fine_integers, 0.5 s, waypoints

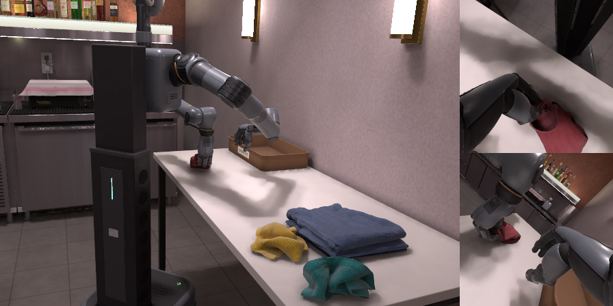R 299 -349 936, 16 27 -95, 50 81 31, 38, tips 17 20 124, 26 74 125, 6 74 125, -15 74 121. L 236 -179 853, 52 32 -79, 67 42 61, 0, tips 17 -42 122, 25 -58 124, 6 -59 124, -13 -54 121. Base. Camera -1388 -1015 1367, 89 38 -25, 40 -91 4
29861,-34886,93647,8244,29117,4702,3797,1657,1969,12355,2600,7403,12467,560,7428,12498,-1503,7425,12092,23587,-17902,85260,13131,23634,8028,0,1671,-4213,12187,2451,-5824,12441,560,-5877,12368,-1320,-5394,12053,0,0,0

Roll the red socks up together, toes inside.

29855,-34858,93670,8242,29119,4703,3804,1666,2027,12358,2577,7362,12463,560,7386,12493,-1495,7435,12091,23432,-17914,84109,13119,23569,8059,0,1890,-5587,11671,2355,-4762,12049,560,-5450,12193,-1335,-5464,12052,-1,-3,1
